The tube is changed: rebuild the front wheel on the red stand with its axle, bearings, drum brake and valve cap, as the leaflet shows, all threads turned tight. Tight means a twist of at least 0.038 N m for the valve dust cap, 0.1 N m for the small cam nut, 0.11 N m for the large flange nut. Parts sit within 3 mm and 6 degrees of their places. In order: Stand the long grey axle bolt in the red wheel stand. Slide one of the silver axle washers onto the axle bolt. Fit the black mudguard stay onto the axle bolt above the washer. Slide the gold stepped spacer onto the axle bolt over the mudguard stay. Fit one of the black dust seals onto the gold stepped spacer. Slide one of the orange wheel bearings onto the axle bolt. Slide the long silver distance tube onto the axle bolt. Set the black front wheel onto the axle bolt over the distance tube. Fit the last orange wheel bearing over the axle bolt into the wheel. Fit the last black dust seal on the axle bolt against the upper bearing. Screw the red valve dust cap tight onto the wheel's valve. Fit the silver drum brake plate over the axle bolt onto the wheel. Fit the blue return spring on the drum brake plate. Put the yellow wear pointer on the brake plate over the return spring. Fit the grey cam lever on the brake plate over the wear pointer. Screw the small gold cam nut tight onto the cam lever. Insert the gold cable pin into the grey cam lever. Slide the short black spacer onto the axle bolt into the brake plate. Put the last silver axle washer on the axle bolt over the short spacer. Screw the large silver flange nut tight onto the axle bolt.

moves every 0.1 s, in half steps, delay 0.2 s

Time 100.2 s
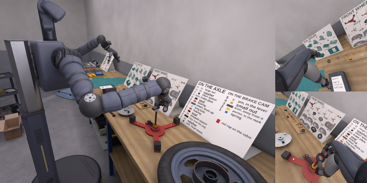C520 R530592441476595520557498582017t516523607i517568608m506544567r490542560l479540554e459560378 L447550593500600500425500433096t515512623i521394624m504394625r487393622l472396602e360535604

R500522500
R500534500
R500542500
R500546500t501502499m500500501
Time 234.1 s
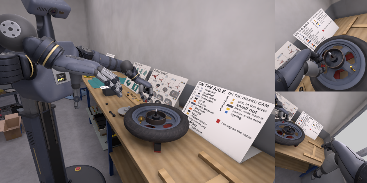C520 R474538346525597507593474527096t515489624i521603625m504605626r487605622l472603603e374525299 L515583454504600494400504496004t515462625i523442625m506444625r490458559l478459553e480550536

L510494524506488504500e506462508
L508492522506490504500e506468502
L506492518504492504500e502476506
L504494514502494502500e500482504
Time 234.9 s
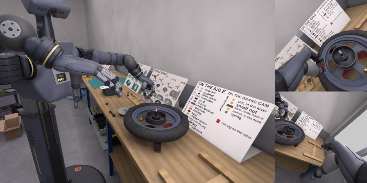C520 R474538346525597507593474527096t515489624i521603625m504605626r487605622l472603603e374525299 L518581461500600500401500484004t515462625i523442625m506444625r490458559l478459553e482538537

hold
L492508480t499494498m500503499r500500499
L482518456
L474528432
L470536416
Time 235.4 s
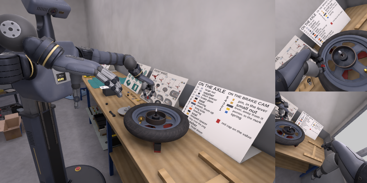C520 R474538346525597507593474527096t515489624i521603625m504605626r487605622l472603603e374525299 L516583457500600500401500484004t515462624i523442625m506444625r490458558l478459553e484540533

L466540412e536532410
L468536418500500498500m500504498e530524412
L476526438
L484516458t500493498
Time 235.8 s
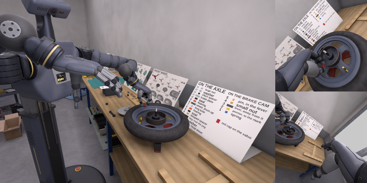C520 R474538346525597507593474527096t515489624i521603625m504605626r487605622l472603603e374525299 L510590440500600500401500484004t514462624i523442625m506444625r490458558l478459553e492547515

L492508480
hold
hold
hold
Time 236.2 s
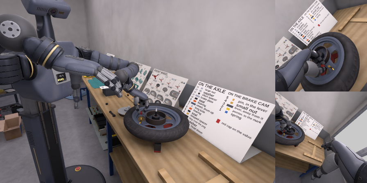C520 R474538346525597507593474527096t515489624i521603625m504605626r487605622l472603603e374525299 L507593432501600500401501484004t514462624i523442625m506444625r490458558l478459553e493549508

L498504490
L498508482
L500510484
L500508490
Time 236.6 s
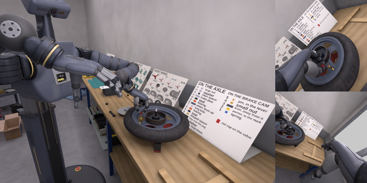C520 R474538346525597507593474528096t515489624i521603625m504605626r487605622l472603603e374525299 L507594431500600500401500484004t514462624i523442625m506444625r490458558l478459553e493550507

L500508496
L500508500
L500510500
L500510500
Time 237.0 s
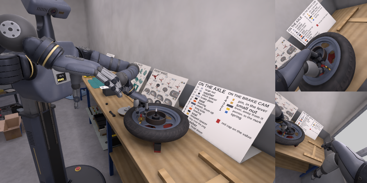C520 R474538346525597507593474527096t515489624i521603625m504605626r487605622l472603603e374525299 L507596429500600500401500484004t514462624i523442625m506444625r490458558l478459553e493551505

L500510500
L500510500
hold
hold
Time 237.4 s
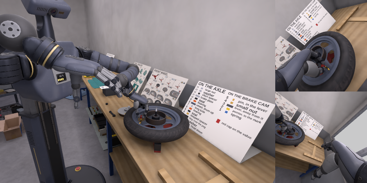C520 R474538346525597507593474527096t515489624i521603625m504605626r487605622l472603603e374525299 L507598429501600500401501484004t514462624i523442625m506444625r490458558l478459553e493552505

L500502502
hold
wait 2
L500502500500546502500t501492497i500503499m500504498r500499499l500499499
L500502500500594502500t501491497e484464588
